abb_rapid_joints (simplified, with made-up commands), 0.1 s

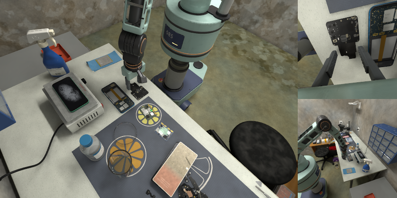R joints -7 50 9 106 -16 24 -64, 539 119 16, 0 0 -100, 100 2 0, 51. Torso joints 129. Camera 804 465 579, -40 -37 -84, -75 66 7
MoveAbsJ [-6.6,50.3,8.5,106.4,-16.5,24.5,-64.1], v10, fine, tool0;
g_MoveTo 50.8;
Set_torso [128.6];

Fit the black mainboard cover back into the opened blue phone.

MoveAbsJ [-6.7,51.0,8.3,106.1,-16.4,24.1,-64.1], v30, fine, tool0;
g_MoveTo 47.8;
